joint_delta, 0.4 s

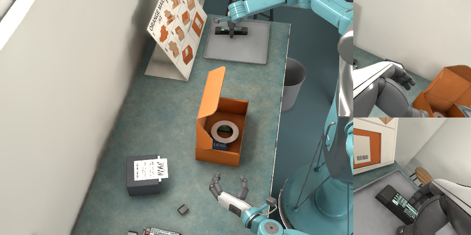R joints 95 55 -95 78 52 -89 109, 585 -485 819, 0 0 -100, 16 -99 0, 51, tips 15 14 125, 21 80 125, 4 79 125. L joints -31 69 36 112 146 -35 3, 465 343 963, 16 -95 -26, -99 -17 0, 58, tips 15 -10 124, 22 -84 126, 5 -84 125. Torso joints 207. Base. Camera 429 959 2114, 18 -57 -80, -97 -24 -5

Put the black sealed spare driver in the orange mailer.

R500500500500500500500474t500514500i500486500m500486500 Lt500500500i500500500 B500500500
